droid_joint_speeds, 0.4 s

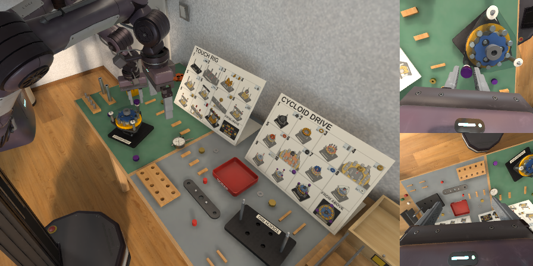R joints -31 146 46 95 -83 45 135, 485 -242 399, 0 0 -100, 0 100 0, 110. L joints 111 29 -126 98 -62 14 -122, 498 154 138, 0 0 -100, -99 16 0, 31. Torso joints 781. Base. Camera 300 -854 869, 33 65 -68, 89 -45 0

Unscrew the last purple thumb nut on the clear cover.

[0.00, 0.00, 0.00, 0.00, 0.00, 0.00, 0.00, 0.00, 0.10, -0.06, -0.14, 0.02, 0.13, 0.07, -1.07, 1.00, 0.000, 0.000, 0.000, 0.000]
